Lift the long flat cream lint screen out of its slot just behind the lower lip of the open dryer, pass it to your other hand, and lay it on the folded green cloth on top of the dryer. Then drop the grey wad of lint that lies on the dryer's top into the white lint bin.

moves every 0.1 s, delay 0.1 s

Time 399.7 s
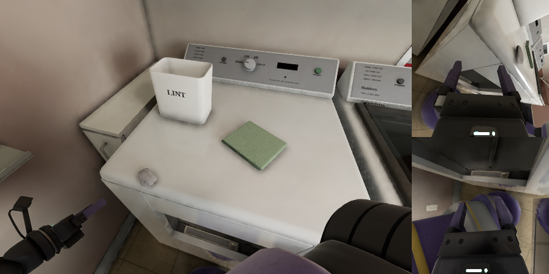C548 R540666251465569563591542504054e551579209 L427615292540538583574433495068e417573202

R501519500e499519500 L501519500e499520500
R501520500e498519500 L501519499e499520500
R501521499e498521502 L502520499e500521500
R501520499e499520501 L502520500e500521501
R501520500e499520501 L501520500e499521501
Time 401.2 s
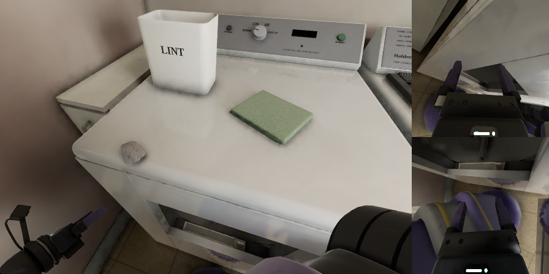C548 R543666246465569563591542504054e551579206 L430614287540538583574433495068e418573197

R500516500e499516499 L501514499e497517499
R501511500e500512497 L502510499e497513499
R501506500e499507498 L502506500e498508500
L501501500e500503501
hold
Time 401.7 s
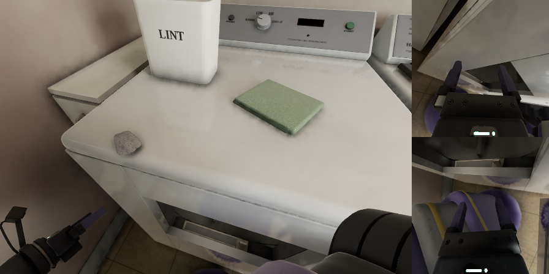C548 R543664245465569563591542504054e551577204 L431612285540538583575433495068e417571195

hold
R501501500
hold
R500501502
R499501507503498499500
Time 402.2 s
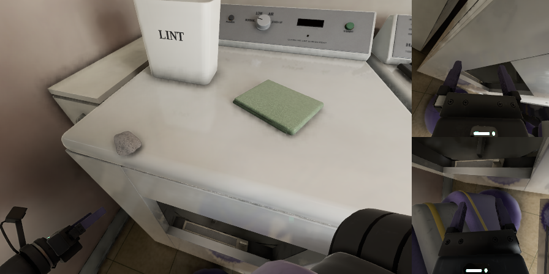C548 R543664245465569563591542504054e551578205 L431612285540538583574433495068e418571195

R497502514505496497500
R495503520507495495500
R494504525509494494500
R493505531510493494500
R493507535510492494500
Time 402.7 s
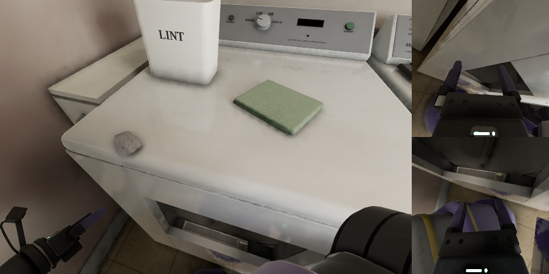C548 R540666258464563569593532519054e549583210 L431612285540538583574433495068e418571195

R494509536509493495500
R495509535507495496500
R496509532505496496500
R497509529505497497500
R497508525504498498500
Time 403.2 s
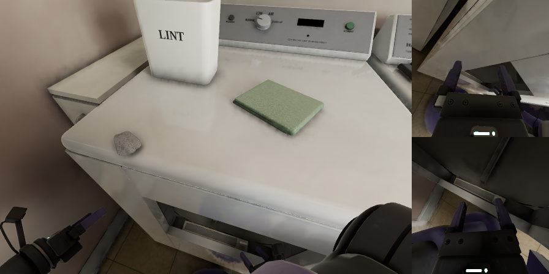C548 R537671276462556574592521532054e547592225 L431612285540538583574433495068e418571195

R497507521503498498500
R499506518502498498500
R499504513502499499500
R500502506501499500500
R500501501
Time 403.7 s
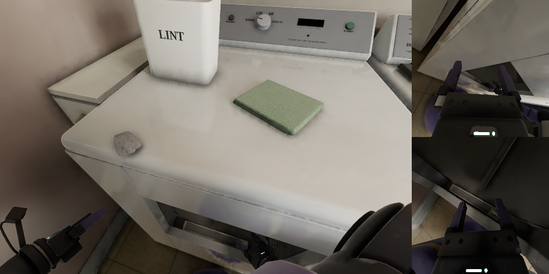C548 R536674285461554575592517536054e546595236 L431612285540538583574433495068e418571194

hold
hold
hold
hold
R501500499
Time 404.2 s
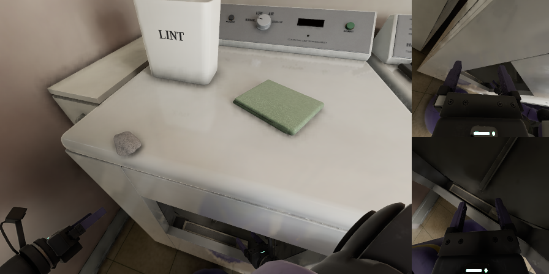C548 R536674285461554575592517536054e546595236 L431612285540538583574433495068e418571195

hold
hold
hold
R501503499e500503499 L501503499e500505501
R501510499e501510499 L501510499e500512501
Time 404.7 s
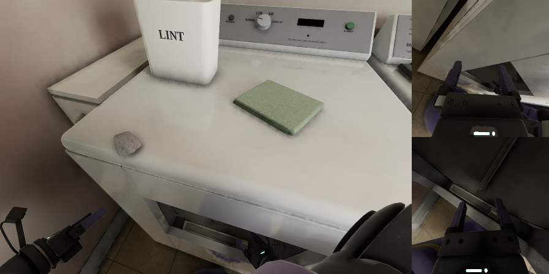C548 R536674284461554575592517536054e546595236 L431613285540538583574433495068e418571194

R501518499e501517501 L501518500e500519501
R502524499e499522507 L501523500e501524502
R501527499500500500500e498524516 L501526499e502526502
R500525500e498523514 L501524499e501524502
R500522501e499521508 L501521499e500522502
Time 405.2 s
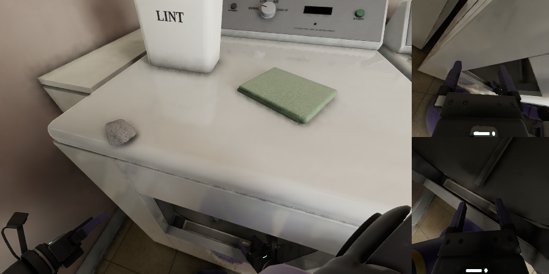C548 R537676282461554574592517536054e547595238 L432614282540539583574433495068e420573192

R501520501e500520501 L500519499e499521501
R500515500e501518485 L501513500e497518500
R500507500e501510483 L501505500e497510500
R500501500e501503494
hold
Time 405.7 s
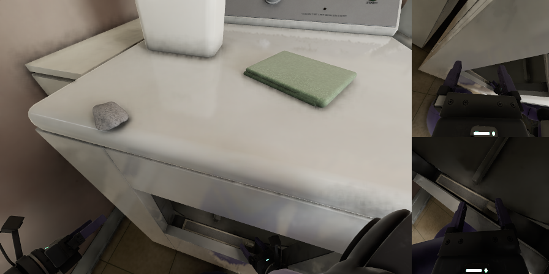C548 R538674280461554574592517536054e549594232 L433612281540538583575434495068e419571190

hold
hold
R501501501497503499500
R502503501493506498500
R503504501490509497500
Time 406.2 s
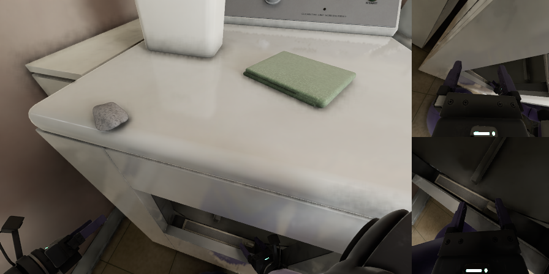C548 R539674281465559573594517531054e549594230 L433612281540538583574433495068e420571190

R503505502488511497500
R504507503486513496500
R504507503484515495500
R504507502483516495500
R505506502483516495500
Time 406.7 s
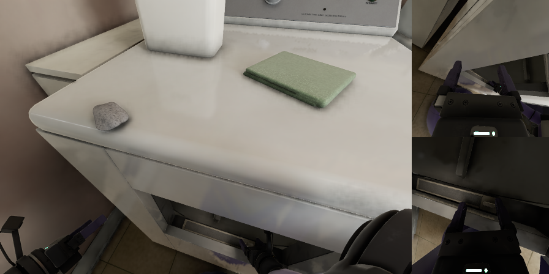C548 R540678282488579560599514501054e550592226 L433612281540538583574433495068e420571190

R504506501485514495500
R504505500486512495500
R503504500488510496500
R502504501490509497500
R502503500492508498500
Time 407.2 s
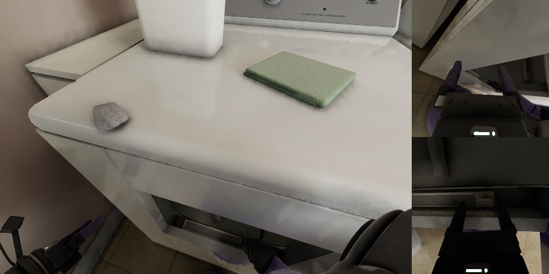C548 R542681283507592539597503476054e553593232 L433612281540538583574433495068e420571190

R502502500494505498500
R502501500497503499500
R501500500499501500500
hold
hold
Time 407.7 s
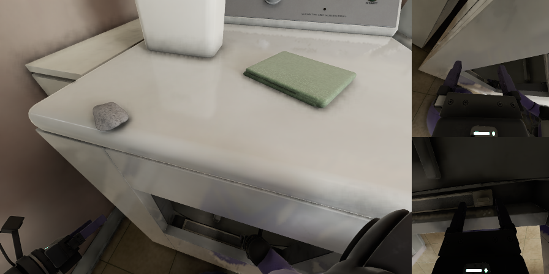C548 R542681283510594533596500471054e552594234 L433612280540538583574433495068e420571190

R501505500
R501512499
R501515499
R502515498
R502513498
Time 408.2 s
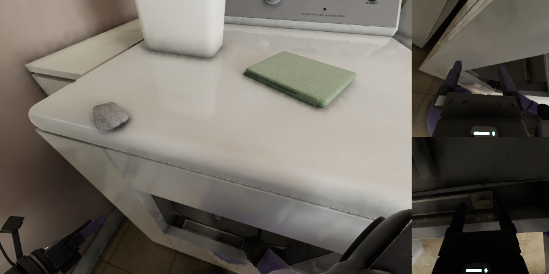C548 R543688282510594533596500471054e548595239 L433612280540538583574433495068e420571190

R500510499
R500505499
hold
hold
hold
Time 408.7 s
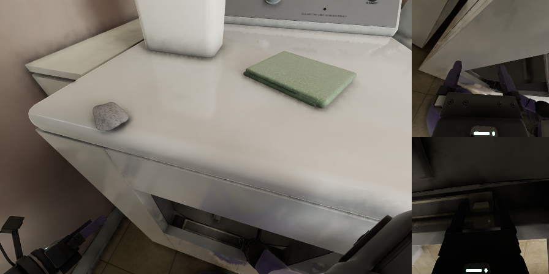C548 R543690282510594533596500471054e545596242 L433612280540538583574433495068e420571190

hold
hold
R500499500
hold
hold
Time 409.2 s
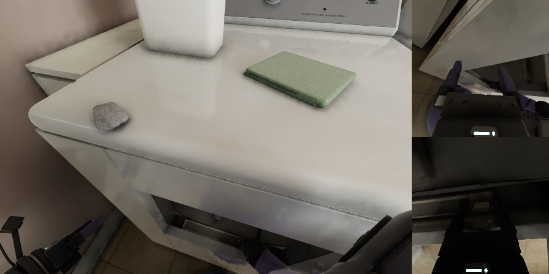C548 R543690282510594533596500471054e546596242 L433612280540538583574433495068e420571190

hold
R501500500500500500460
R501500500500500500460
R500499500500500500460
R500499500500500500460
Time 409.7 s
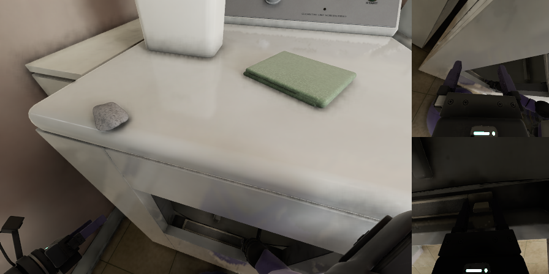C548 R543690282510594533596500471027e546596242 L433612280540538583574433495068e420571190

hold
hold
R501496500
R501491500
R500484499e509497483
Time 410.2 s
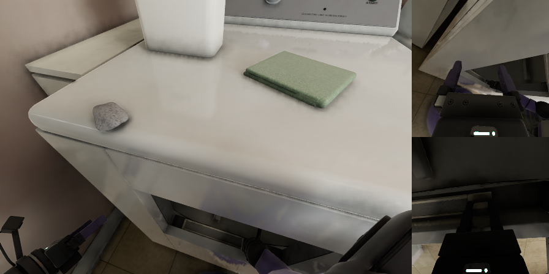C548 R543688282510594532596500471027e547596240 L433612280540538583574433495068e420571190

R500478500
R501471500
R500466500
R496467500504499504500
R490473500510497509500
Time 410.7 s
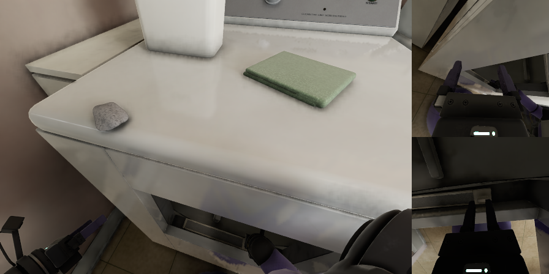C548 R542672282508593535596503471004e557591228 L433612281540538583574433495068e420571190

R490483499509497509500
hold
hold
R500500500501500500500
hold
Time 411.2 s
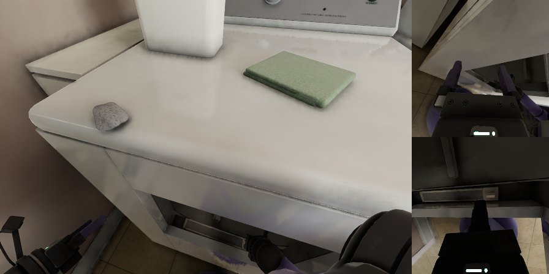C548 R539668282500591542596512474000e559589224 L433612281540538583574433495068e420571190

hold
R502505500499500499540
R503510500498501498540
R504515500497501497540
R506519500495501496538
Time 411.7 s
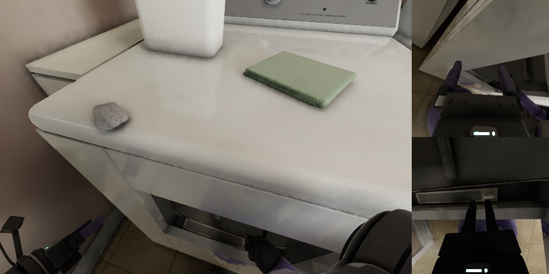C548 R540672282503592540596508473031e557591227 L433612281540538583574433495068e420571190

R507522500495502496500
R507524500495502496500
R505523499497501497500
R502520499498500498500
R501517499499500499500
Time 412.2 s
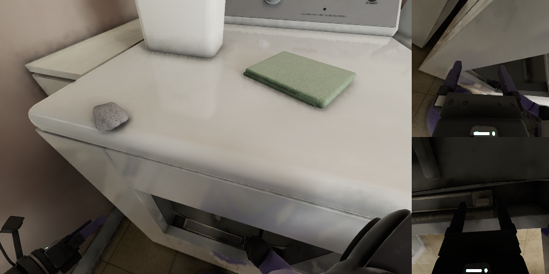C548 R543685282510594533596500471054e550595237 L433612280540538583574433495068e420571190

R500514500
R500511500
R501508500
R500504499
hold
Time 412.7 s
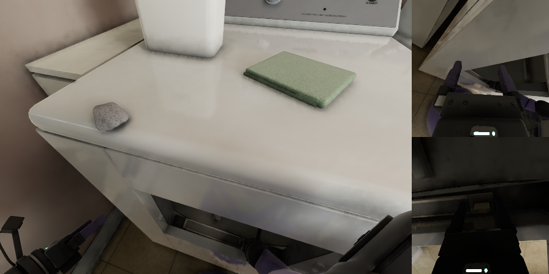C548 R543691282510594533596500471054e545596243 L433612280540538583574433495068e420571190

hold
hold
R501500500500500500460
R501500500500500500460
R500499500500500500460
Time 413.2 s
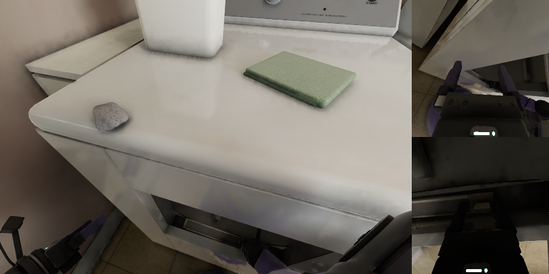C548 R543691282510594533596500471043e544596243 L433612280540538583574433495068e420571190

R500499500500500500460
R501500499500500500471
hold
R501497500
R501491500
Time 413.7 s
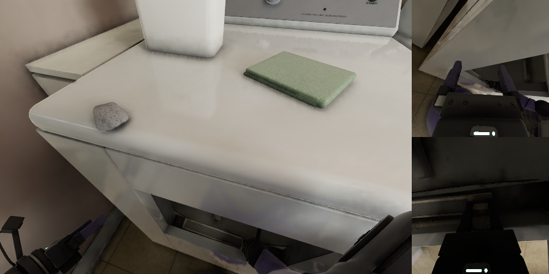C548 R543691282510594533596500471027e545596242 L433612280540538583574433495068e420571190

R500484501
R500478500
R501472500e516493478
R501466501
R497466501504499504500
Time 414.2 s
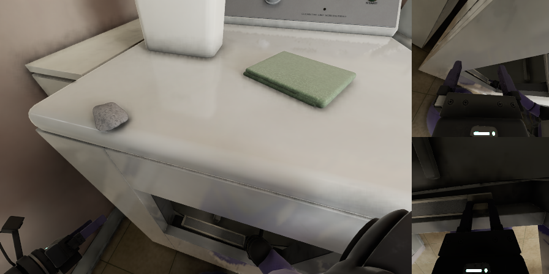C548 R543677283510594532596500471027e554593231 L433612281540538583574433495068e420571190

R490471500509498509500
R485480500513496512500
R483491500515495514500
R484497499515496514500
R486498499514496513500
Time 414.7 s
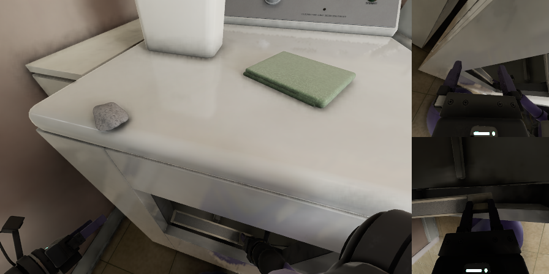C548 R535668283488584553594526480027e558588222 L433612281540538583574433495068e420571190

R488498499512496511500
R489498499510497510500
R491498499509498508500
R493499499507498507500
R495499499505498505500
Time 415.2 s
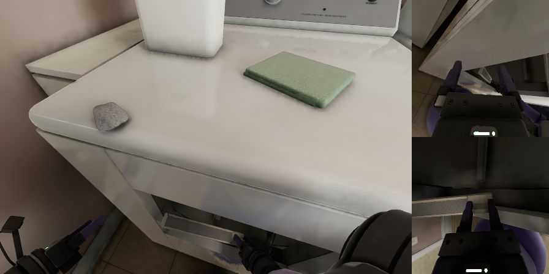C548 R529667282471569567589545492027e554589220 L433612281540538583574433495068e420571190

hold
hold
hold
R500498500 L501497500
R500492500e499494500 L501491500e501494501
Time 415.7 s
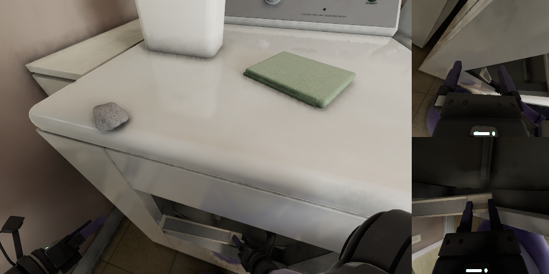C548 R529667282469567568588547494027e553589220 L433612281540538583574433495068e419571190

R500485501e498487500 L501484499e502487501
R501479500e499482499 L501478499e502482500
R501474500e503479496 L501474500e500478500
R501475500501500501500e503479497 L501475500e500478500
R500477500e502480499 L501477499e501480500
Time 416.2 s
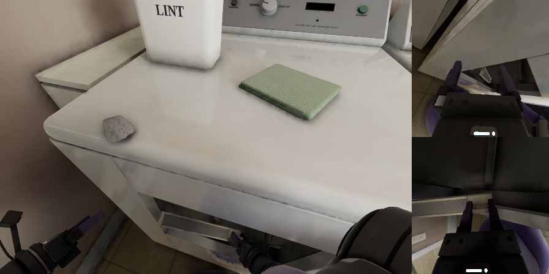C548 R527665285469566568588547494027e553589221 L432610283540538583574433495068e418571192

R500480500e500481499 L501479499e502481501
R501480499e500481499 L501480500e502482501
R501479499e501481499 L501480500e502482501
R501481500e500481500 L501481499e502482501
R501482500e500482501 L501481499e502482501
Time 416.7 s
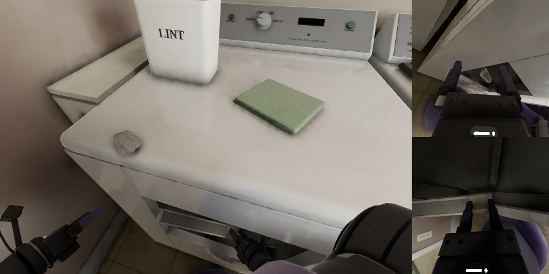C548 R526666287469566568588547495027e551590222 L430610285540538583574433495068e418572194

R501482499499500500500e499482500 L501482499e502483501
R501487499e494484502 L501487499e505486502
R501495499e495492503
hold
hold
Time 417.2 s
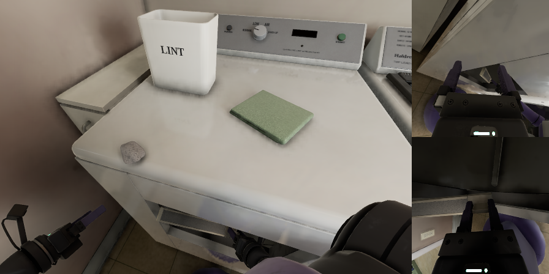C548 R525668288469567568588547494027e549591224 L430613287540538583574433495068e419574196

hold
hold
R502495493501500501500
R503491486502499503500
R503488480503498504500
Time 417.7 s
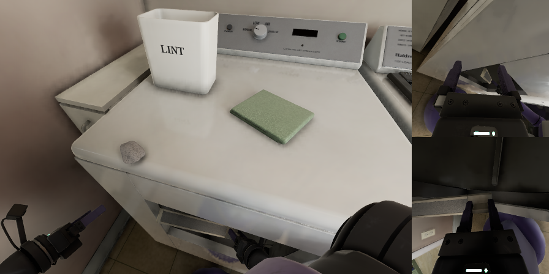C548 R526666285467565568587548495027e550590221 L430612287540538583574433495068e419573196

R504485475504498504500
R504482469505498505500
R505481466506497506500
R505481467506497506500
R504483470505498506500 L501499500
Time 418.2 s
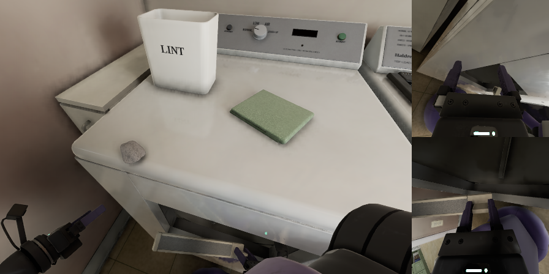C548 R528656269458556572583556504027e549581208 L430612287540538583574433495068e419573196

R504485474504498505500
R504487478503498504500
R504490482503498504500
R503492486
R501495492501499502500
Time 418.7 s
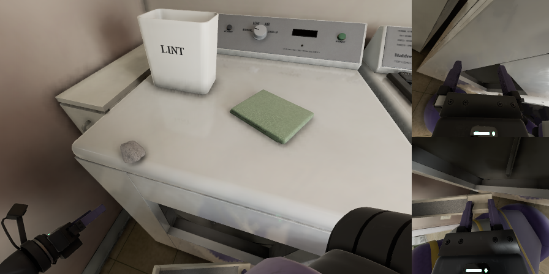C548 R530650257452549573578561510027e548575202 L430612287540538583574433495068e419573196

hold
hold
hold
hold
R501497500 L501496500
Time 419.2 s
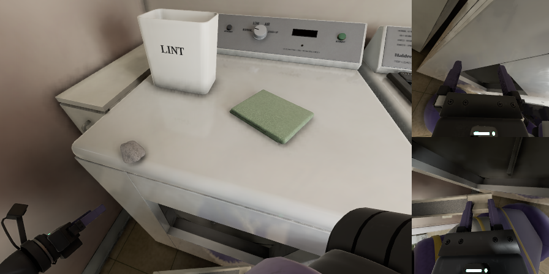C548 R530649256451548573578562511027e548575202 L430612287540538583574433495068e419573196

R501493500e501493499 L501491500e500493500
R501488500e500488500 L501487499e502488500
R501483500e500483499 L501483499e502483501
R501479500e501480497 L501478500e501480500
R500475500e501477495 L502474500e499478499
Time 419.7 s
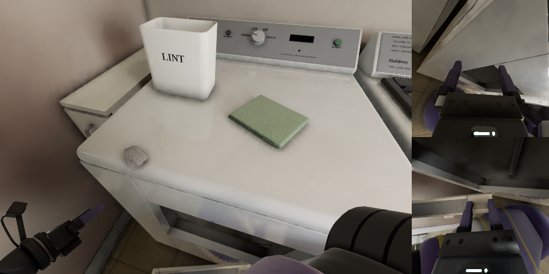C548 R529649258451548573578562511027e548575202 L429612288540538583574433495068e418573197

R500476499e501478496 L502475500e499479499
R501479500e501480498 L501479499e501480500
R501480500e501481499 L501481499e502481501
R501480500e500481499 L501480500e502481501
R501480500e500480499 L501479500e501480500
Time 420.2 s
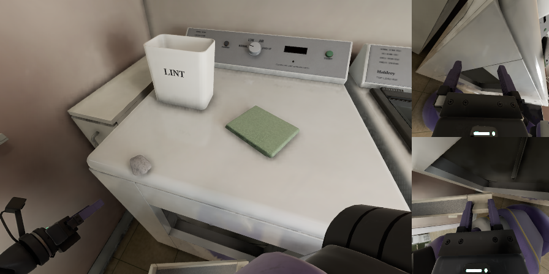C548 R528648260451548573578562511027e548575202 L428611290540538583574433495068e418573199

R501479499e501480498 L501478500e501480500
R501480499e501481499 L501479500e501481500
R501480500e501481499 L501479499e501481500
R501480500e500481499 L501480499e501481500
R501480500e500481499 L502480500e501481500
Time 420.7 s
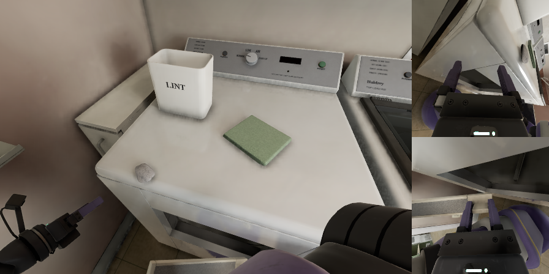C548 R527648261451548573578562511027e547575203 L427611291540538583574433495068e417573200

R501481500e500481499 L502480500e501481501
R501480499e501481499 L501480500e501481500
R501480499e501480499 L501480499e501481500
R501480500e500481499 L501480499e501480500
R501480500e500480499 L501479500e501480500
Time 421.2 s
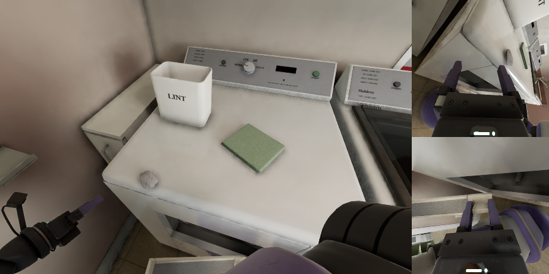C548 R527648262451548573578562511027e547575204 L427611292540538583574433495068e417573201

R501480500e501480499 L501479500e501481501
R501480499e501480499 L501480500e501480500
R502480499e500480499 L502480499e501480500
R502481500e499481500 L502480499e501481500
R501484500e499483501 L502484500e503483501
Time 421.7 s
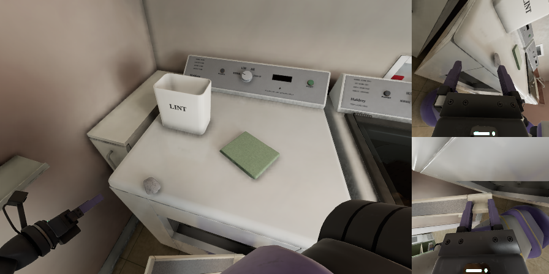C548 R526648263451548573578562511027e547576204 L426611293540538583574433495068e417574202

R501488499e499487503 L501489500e503487502
R501493500e499493502 L501493500e502492501
R501498500e500498500
Re500499499
hold
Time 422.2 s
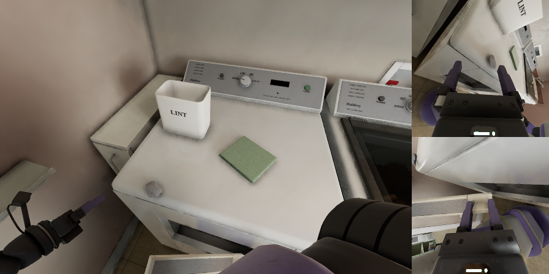C548 R526650263451548573578562511027e546577205 L426613294540538583574433495068e418575203

hold
hold
R498493501500498503500
R494485503500496506500
R490479506499493509500
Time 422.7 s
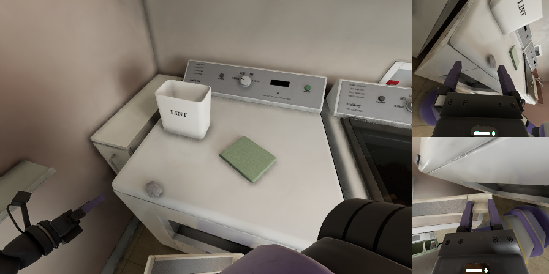C548 R525647264447546572575565513027e548576205 L426613294540538583574433495068e418575203

R487474507499491512500
R484470508498489515500
R482466509497487516500
R479463509495485516500
R476460509494483517500
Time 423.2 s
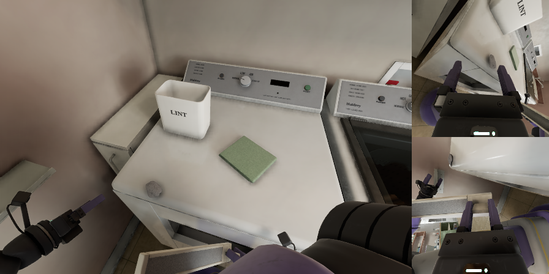C548 R514630269422532554551583522027e565572210 L426613294540538583574433495068e418575203

R475459512494481515500
R475460516496480511500
R479465524500480505500
R485473532504480499500
R493483540508482493500
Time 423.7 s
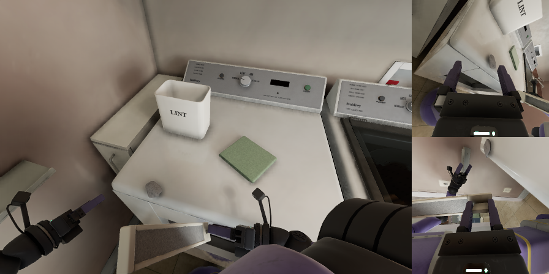C548 R501610280404523519528590532027e583572238 L426613294540538583574433495068e418575203

R500491546511485489500 L502499499
R506495548512488486500 L507497503500502500500
R511496548513490483500 L513494507500504500500
R516496548513492482500 L519492511500506500500
R520495547512494482500 L525491513500507500500
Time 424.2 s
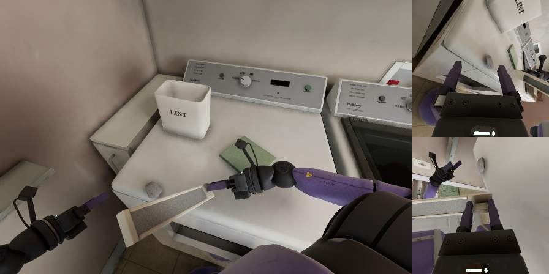C548 R505607306412547504540570559027e585562270 L431611297544539581574433491068e417575205

R524494545511496482500 L531488514499509501500
R527493542511497481500 L536486515499511502500
R530493540510498479500 L540484516499513503500
R533494537509499478500 L543483515499514504500
R532497532508500480500 L546483512498514506500
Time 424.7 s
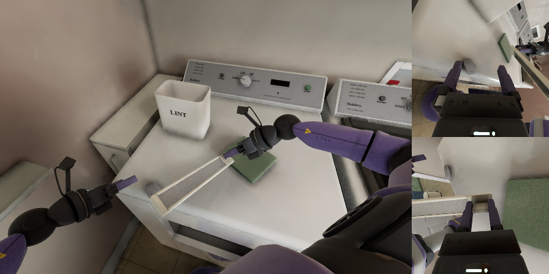C548 R520604330436576511557538573027e583552281 L452604306559543569574437476068e416573218

R530499527506501481500 L547483510498514508500
R527499521505501482500 L547484506500514510500
R523499517504501484500 L547485503501514512500
R519500512503501487500 L548488500502514514500
R515501509502501489500 L547490497504513516500
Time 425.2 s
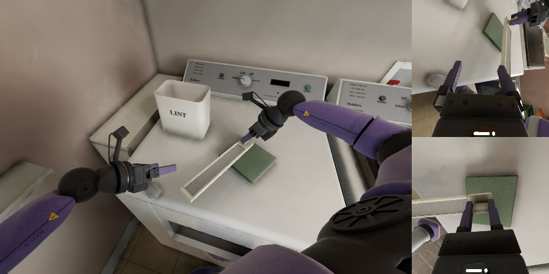C548 R535604343463591520567511574027e580552284 L479596310564557552577453456068e420568236

R512500507501500491500 L542494494507512517500
R508499505501500494500 L537498493508511516500
R504499501501501497500 L530501493509509514500
L525503493509507513500
L519504494508506511500
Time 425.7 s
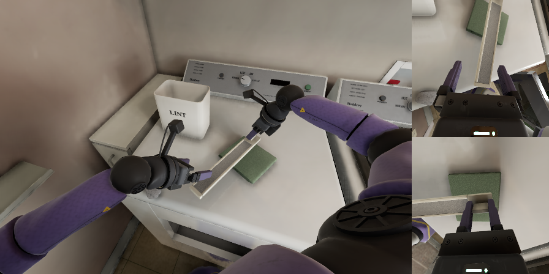C548 R539604346473594522568503573027e578553285 L498596307555567550576484437068e429568247

L514504495507504509500
L510504496506503507500
L507503496505503505500
L504502497
hold
